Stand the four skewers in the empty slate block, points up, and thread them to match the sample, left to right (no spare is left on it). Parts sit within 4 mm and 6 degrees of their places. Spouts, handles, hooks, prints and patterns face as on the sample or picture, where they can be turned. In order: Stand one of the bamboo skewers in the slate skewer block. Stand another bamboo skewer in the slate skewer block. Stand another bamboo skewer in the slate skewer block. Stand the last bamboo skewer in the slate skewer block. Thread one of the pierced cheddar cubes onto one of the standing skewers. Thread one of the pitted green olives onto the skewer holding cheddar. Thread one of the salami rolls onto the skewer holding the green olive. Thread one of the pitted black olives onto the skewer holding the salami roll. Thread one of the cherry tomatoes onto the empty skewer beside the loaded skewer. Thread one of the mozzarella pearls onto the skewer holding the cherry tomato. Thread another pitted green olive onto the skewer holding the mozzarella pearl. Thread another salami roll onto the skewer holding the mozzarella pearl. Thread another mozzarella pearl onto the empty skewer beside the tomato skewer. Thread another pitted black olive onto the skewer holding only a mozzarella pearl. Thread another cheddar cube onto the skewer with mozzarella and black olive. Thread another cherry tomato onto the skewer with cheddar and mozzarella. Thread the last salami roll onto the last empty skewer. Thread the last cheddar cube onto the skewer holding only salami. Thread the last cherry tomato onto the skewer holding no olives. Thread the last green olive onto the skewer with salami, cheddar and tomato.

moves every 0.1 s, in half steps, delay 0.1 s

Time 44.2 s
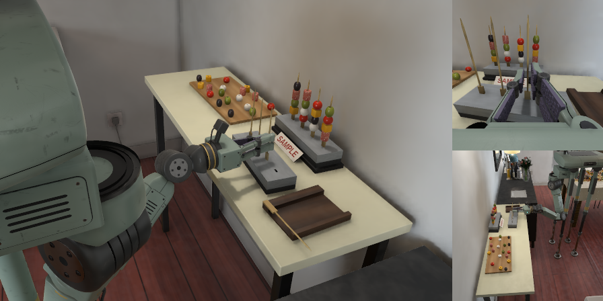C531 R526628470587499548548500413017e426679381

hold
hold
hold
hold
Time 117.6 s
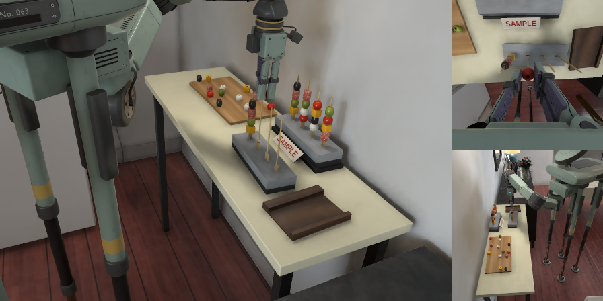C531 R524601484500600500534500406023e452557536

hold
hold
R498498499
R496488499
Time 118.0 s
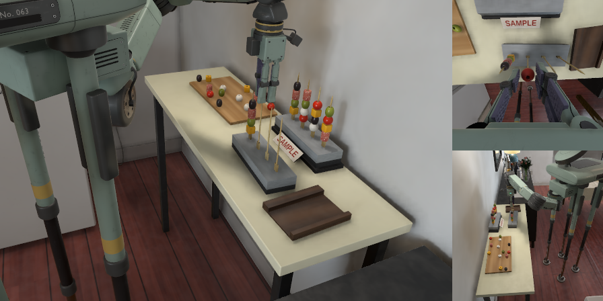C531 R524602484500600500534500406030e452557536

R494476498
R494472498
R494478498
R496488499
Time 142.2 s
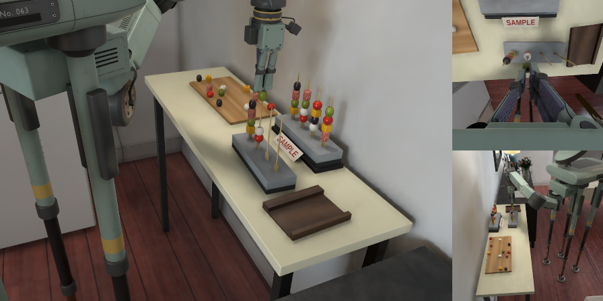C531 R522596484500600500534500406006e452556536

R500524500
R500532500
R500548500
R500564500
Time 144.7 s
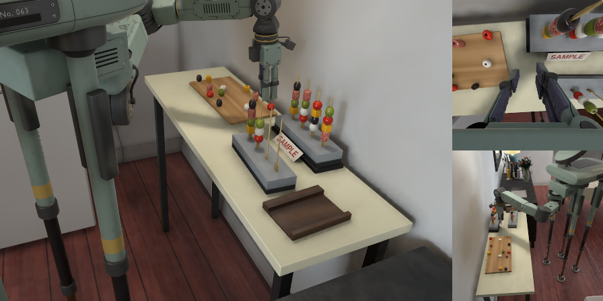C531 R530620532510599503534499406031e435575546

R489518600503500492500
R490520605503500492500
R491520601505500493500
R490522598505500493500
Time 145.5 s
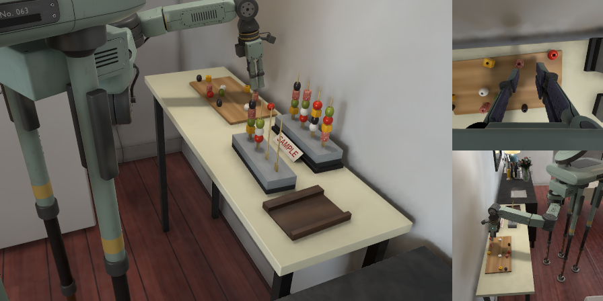C531 R526631573519598506534499406031e428587548

R500516506503500499500
R499508502
hold
hold
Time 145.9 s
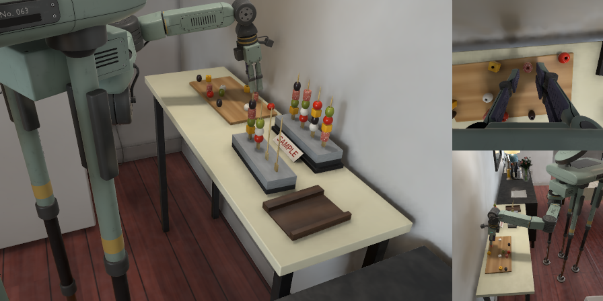C531 R525634575520598507534500406031e427588548

hold
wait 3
R502508501
R504518501
R506530502
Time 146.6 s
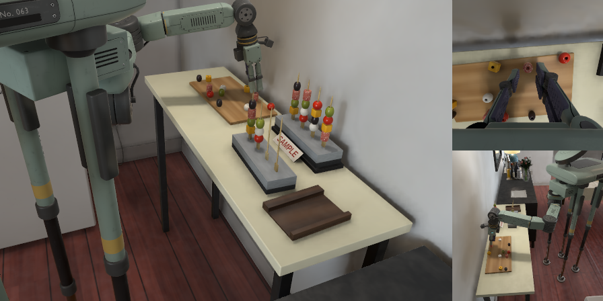C531 R526635575520598507534500406031e427589548

R506534502
R506528502
R504518501
R502508501
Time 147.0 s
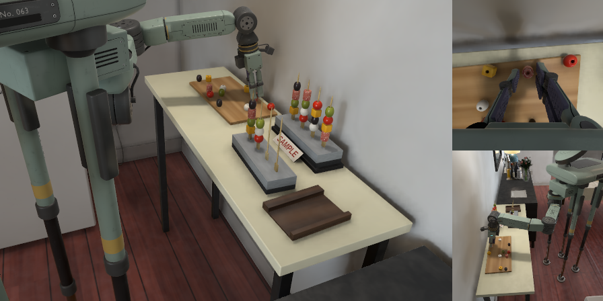C531 R527641575520598507534500406031e428592548

hold
hold
R500500500500500500488
hold
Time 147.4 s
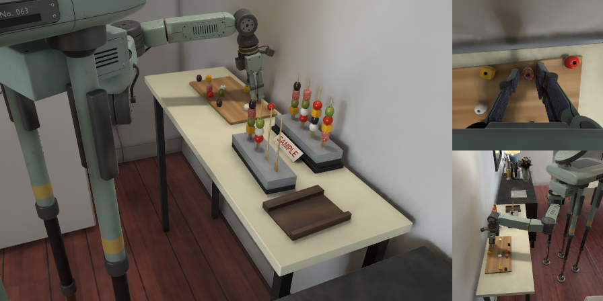C531 R527642575520598507534500406030e428592548

hold
hold
hold
hold
R496488499
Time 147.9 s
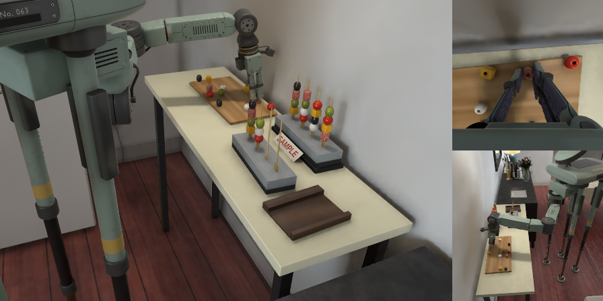C531 R527642575520598507534500406020e428592548

R494470498500500500497
R491444495500500500496
R489424490500500500509
R487412476500500500510
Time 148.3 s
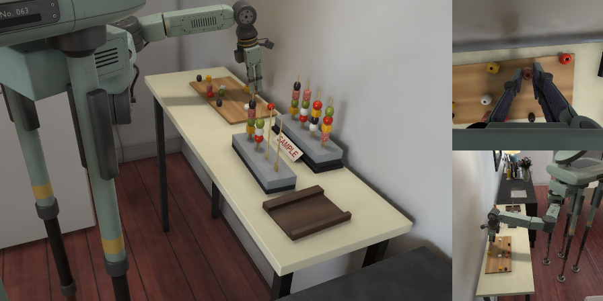C531 R525631574520598507534500406019e427586548

R489412460
R490420441499500502497
R490430428
R491442418e490472492
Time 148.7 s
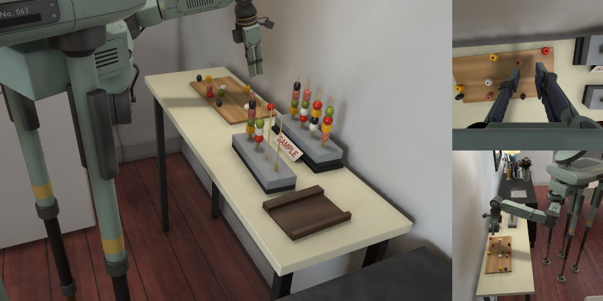C531 R523613563520598507534500406025e425576545

R494450411
R496460407
R496468405
R497472403
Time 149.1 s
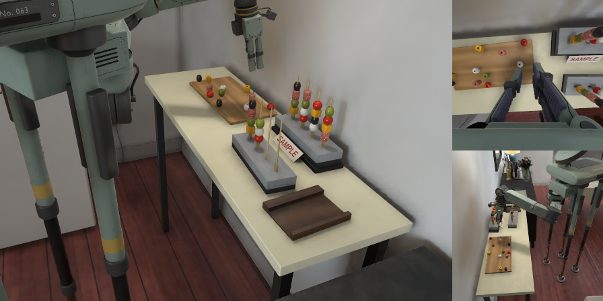C531 R522604543519598508534501406019e424570544

R498476401
R498478399498500499500
R498478399
R498478399
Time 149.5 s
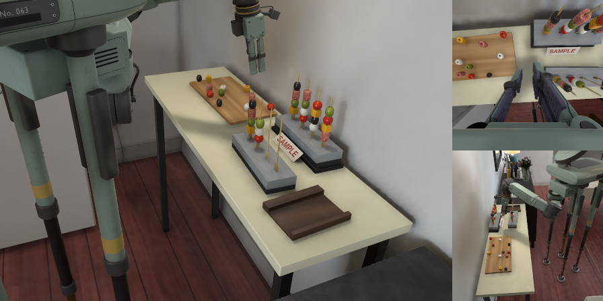C531 R521599521520598508534500406020e426564541

R498478399
R498478399e543484494
R496476399e556494497
R497478408e550484491
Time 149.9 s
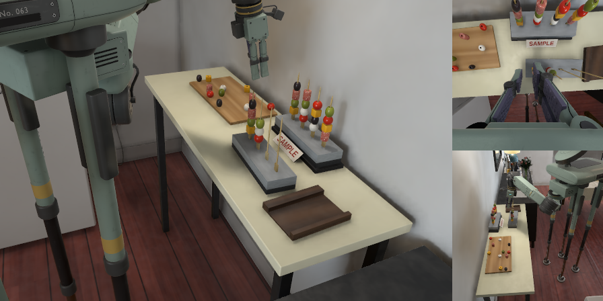C531 R521594500520598508534500406020e434559540

R499480415e551484489
R499486438e546498496
R498494463e534508500
R500496483e519506501
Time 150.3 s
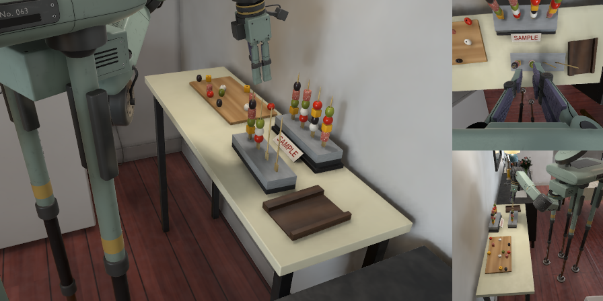C531 R521591486520598507534500406020e443557538

R500498494
R501500498
hold
R500500500
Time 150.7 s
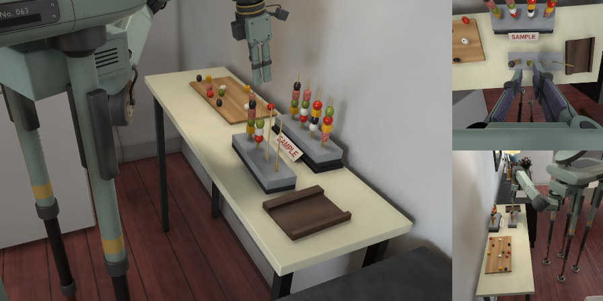C531 R521590485520598507534500406020e444558538

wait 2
R500510506499500502512
R500520517
R503522546499500502500
R503514573499500502500
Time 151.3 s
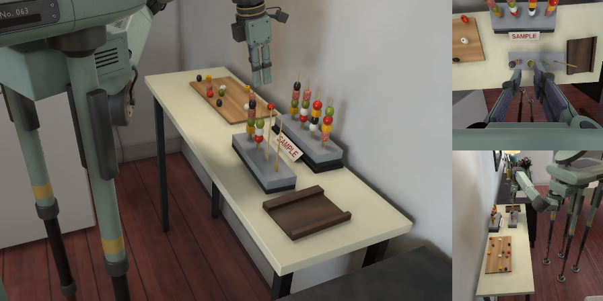C531 R521593488519598507534500406030e442561540

R501506592499500502500
R500502600499498502500
R501502603
R503504603501500503500
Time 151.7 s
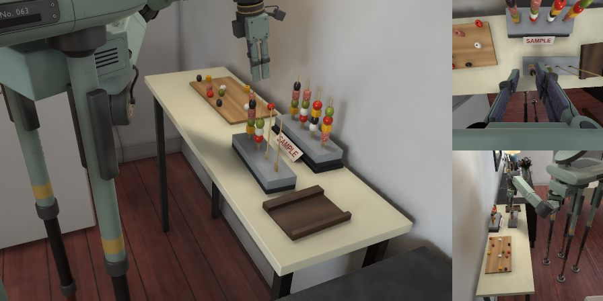C531 R521594507517598506534499406032e435567543

R503512603e466502500
R502520599e462500499
R502530594502500501500
R502542588
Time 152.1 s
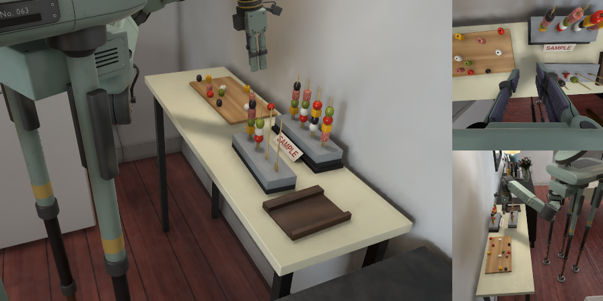C531 R521598529516599505534500406032e428570544

R502554588
R502560584499500502500
R502562582
R504562578
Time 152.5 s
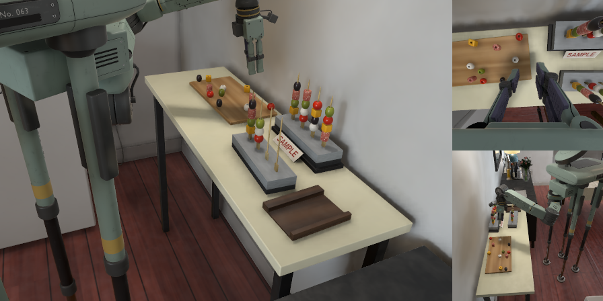C531 R521610548514599505534499406032e426578546

R502564577502498501500
R502566577
R503566569502500501500
R502562558
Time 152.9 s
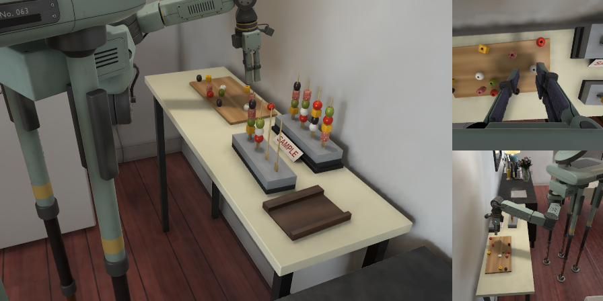C531 R521624565514599504535499406032e427586547

R502550537
R503530516502500501500
R501516503
R502506501500500500500
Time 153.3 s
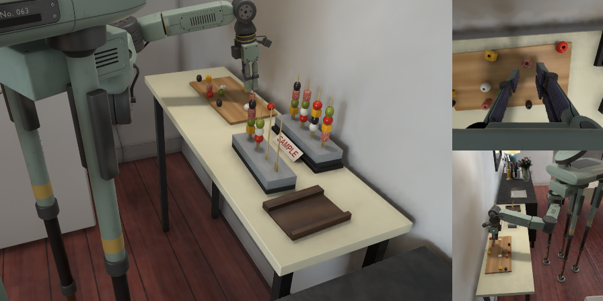C531 R522633572513599505534500406032e427589548

hold
R500502500
hold
R500500500
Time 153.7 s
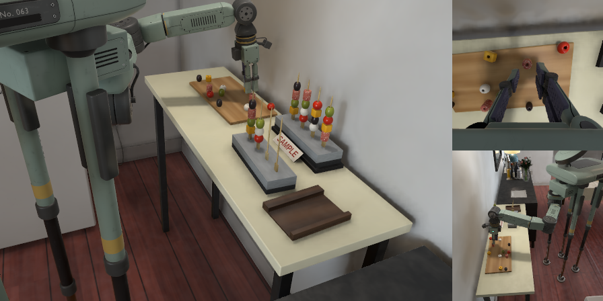C531 R522634572513599505534500406032e427590548

hold
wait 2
R507506505
R514514507
R514528507
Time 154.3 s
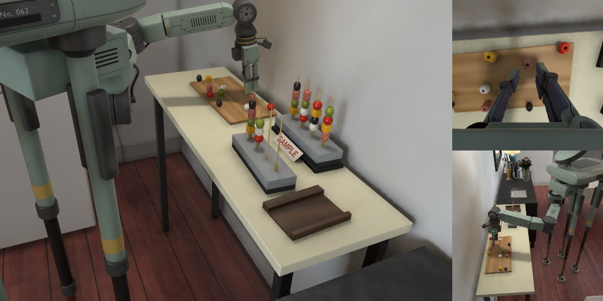C531 R523634572513599505534500406032e429590548

R509534503
R504530501
R502522501
R502510501
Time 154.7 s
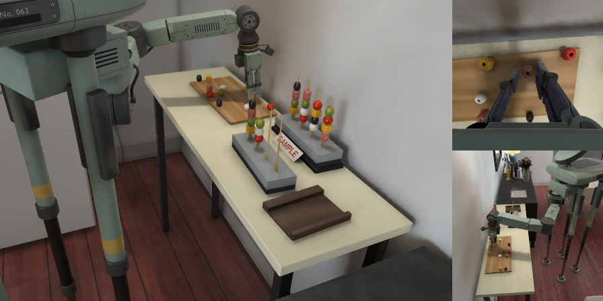C531 R524641573513599505534500406032e430593548

hold
hold
R500500500500500500487
hold
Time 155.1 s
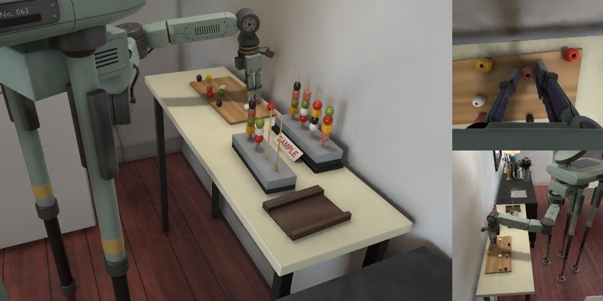C531 R525641573513599505534500406031e430593548

hold
hold
hold
hold
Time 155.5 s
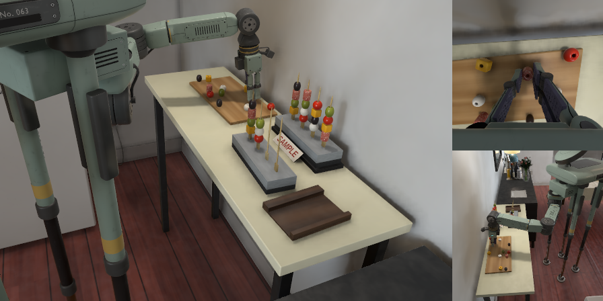C531 R525642573513599505534500406019e430593548

R498484499
R494466498
R489438494
R488416487e495464496
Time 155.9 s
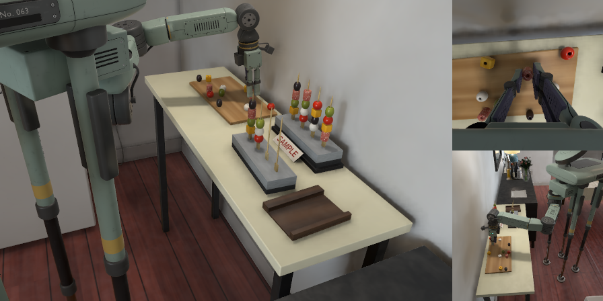C531 R523634573513599505534500406019e429590548

R488406470
R489406449
R489418430
R491430418
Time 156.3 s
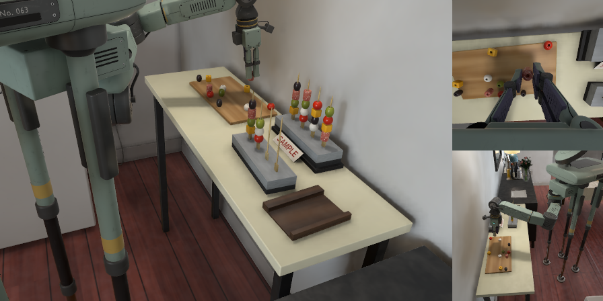C531 R521615562513599505534500406019e427580547

R495442409
R498452401
R499462397
R500470396
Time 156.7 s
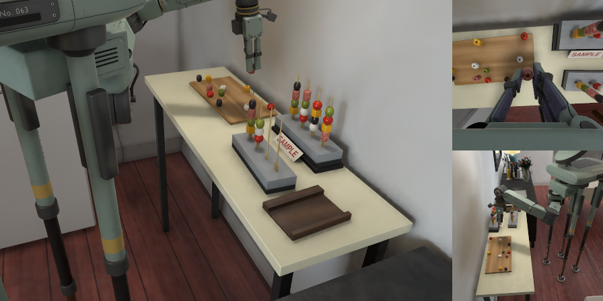C531 R520604542513599506534501406019e427573545

R501472392
R502474390
R501476392
R500476394e532472488
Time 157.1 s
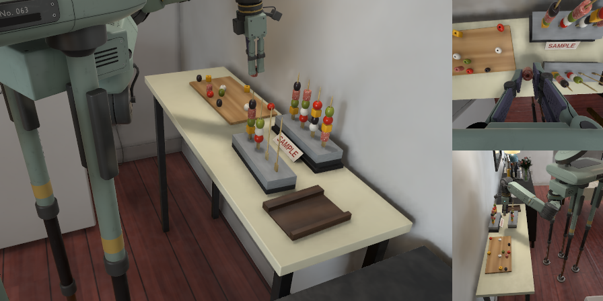C531 R520598519513599506534501406019e431566542

R502476394e539470486
R503476393
R502476396
R500478406
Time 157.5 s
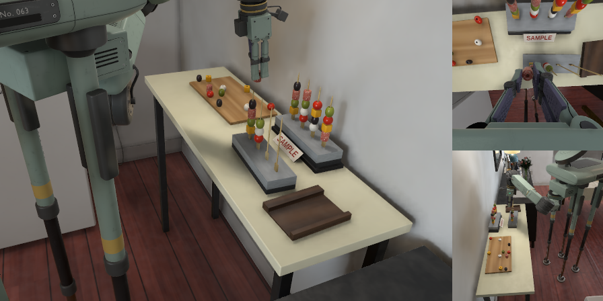C531 R521593496513599506534501406019e439558539

R500484430e542488490
R502490458e542514502
R502496482e528518506
R501498492
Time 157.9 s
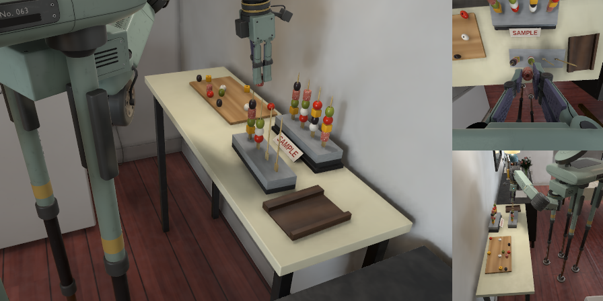C531 R521590486513599505534500406019e447557538

hold
hold
hold
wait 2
R503510497
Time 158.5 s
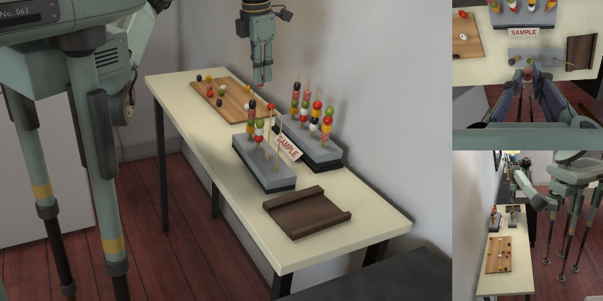C531 R521590485513599505534500406019e447557538

R508520496
R510528495
R510530495
R508528496
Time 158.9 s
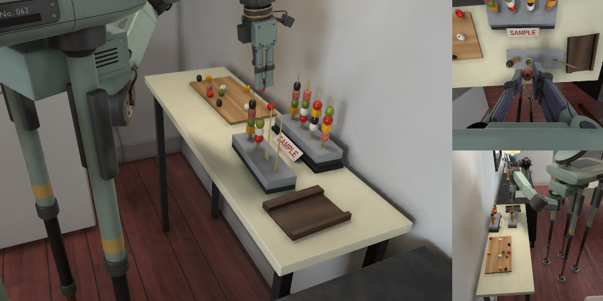C531 R523595484513599505534500406019e449558538

R503524499
R500518500
R499516502500500500507
hold
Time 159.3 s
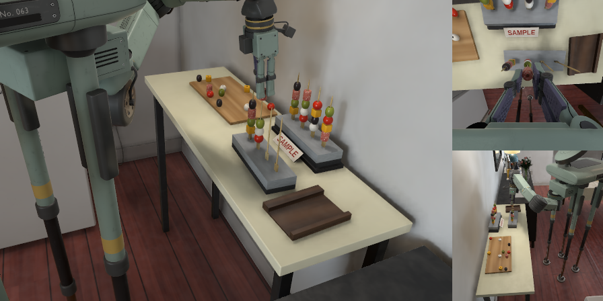C531 R523599484513599505534500406019e449560539

R500504500
hold
R498498499
R498488499497500508500
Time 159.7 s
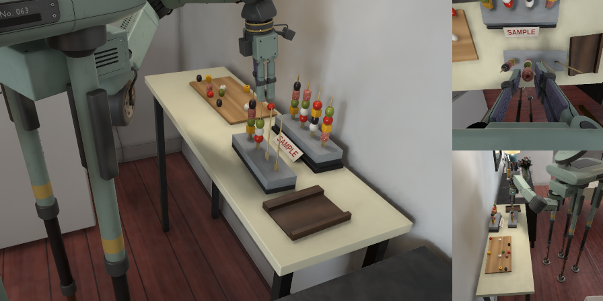C531 R523600484513599505534500406026e449560539

R496476499494500517500
R497474497493500519500
R497480497495500515482
R496488499
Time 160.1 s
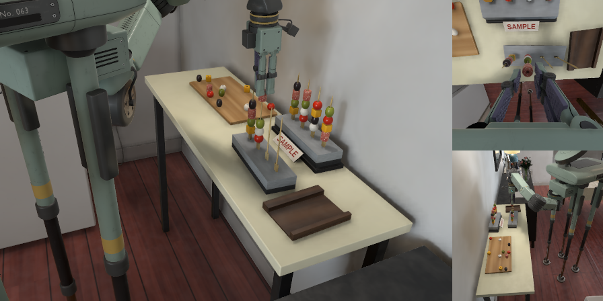C531 R523596484502600501534500406026e453558537

hold
hold
hold
hold
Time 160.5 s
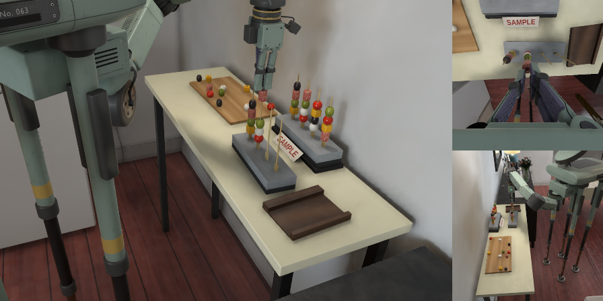C531 R522595483500600500534500406007e453558537

R500508500
R500516500
R502528501499500502500
R502536501
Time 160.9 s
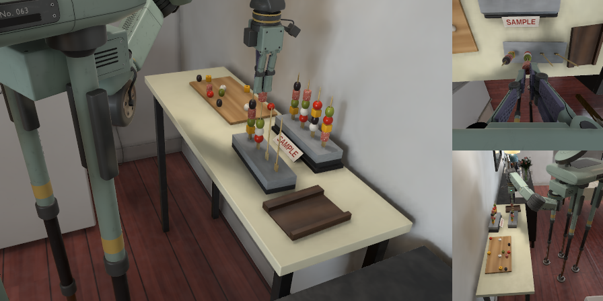C531 R522598484500600500534500406007e453559537

R500552500
R500562500
R500550500
R500532500
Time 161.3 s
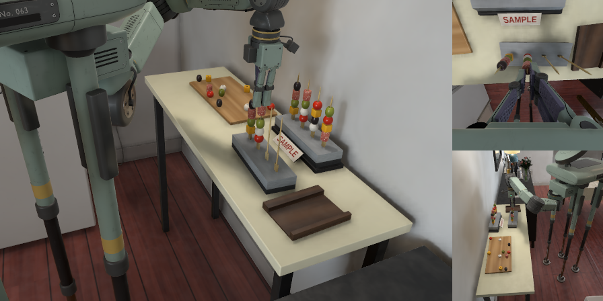C531 R522608484500600500534500406007e453563539

R500518500
hold
hold
hold
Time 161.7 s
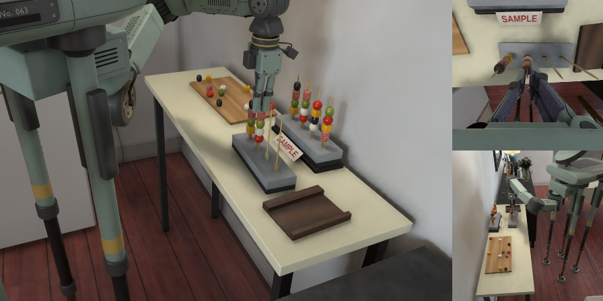C531 R522610484500600500534500406007e453563539

R498500499500500500509
R502494501e504504501
R513484505
R528480512
R549486530
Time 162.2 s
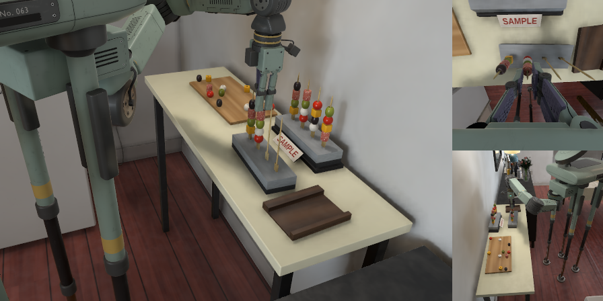C531 R525607485500600500534500406016e455563539

R559498553500500500519
R536516577
R504530593
R484536603
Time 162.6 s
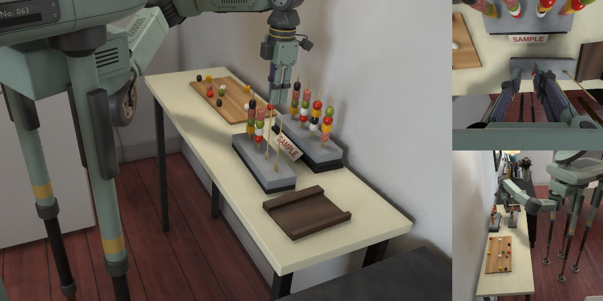C531 R532610500499600500534500406034e454567541

R480536601
R479536599
R479536599
R478538601
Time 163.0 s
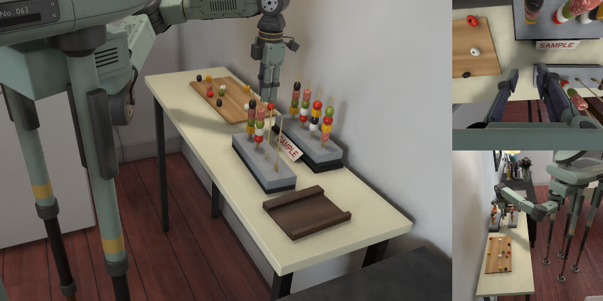C531 R528617522500600500534500406035e442574545

R479538599e457518508
R478536601e457500501
R479538599
R482542591
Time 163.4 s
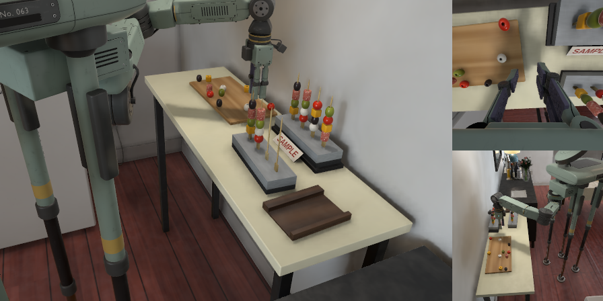C531 R523626543500600499534500406035e434577546

R483548581
R489542553
R496528522
R498516506
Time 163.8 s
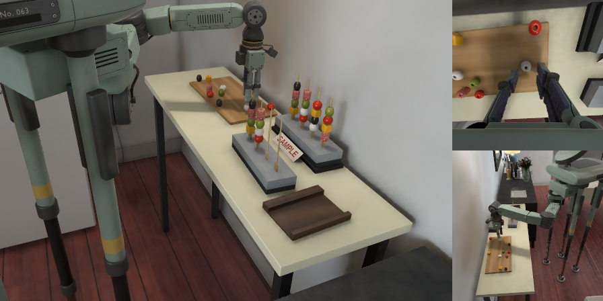C531 R520634555500600499534500406035e431582547

R499508502
hold
hold
R500500500
hold
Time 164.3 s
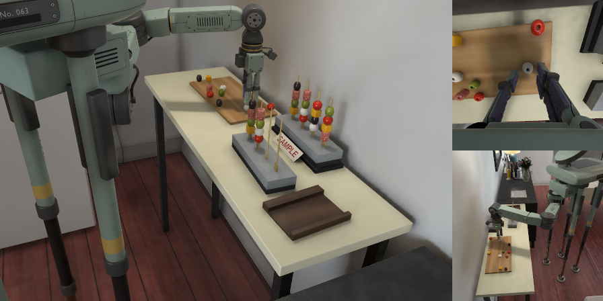C531 R520635556500600500534500406035e431583547

hold
hold
R500510500
R500520500
R500528500
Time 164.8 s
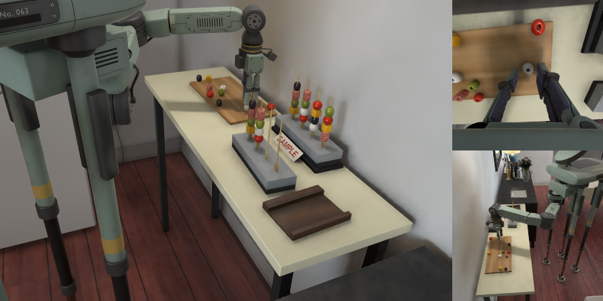C531 R520637556500600500534500406035e431584547

R500532500
R500528500
R500518500
R500508500
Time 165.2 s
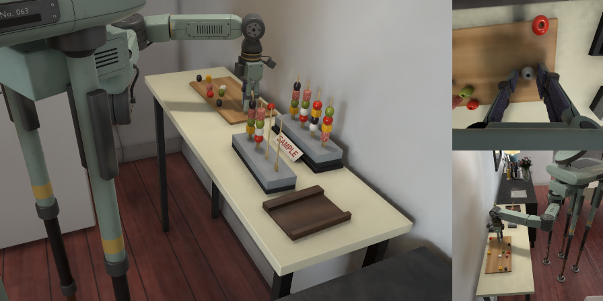C531 R520643556500600500534500406035e430586548

hold
hold
R500500500500500500487
hold
hold
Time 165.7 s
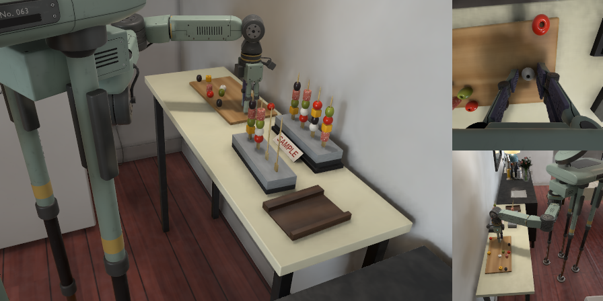C531 R520643556500600500534500406031e430587548

hold
hold
hold
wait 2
R500486500
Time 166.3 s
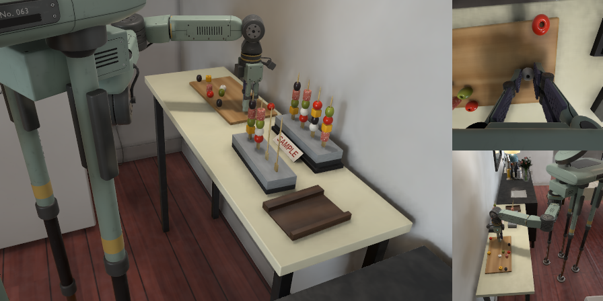C531 R520643556500600500534500406022e430587548

R501466498
R500438494
R500416487
R503404475
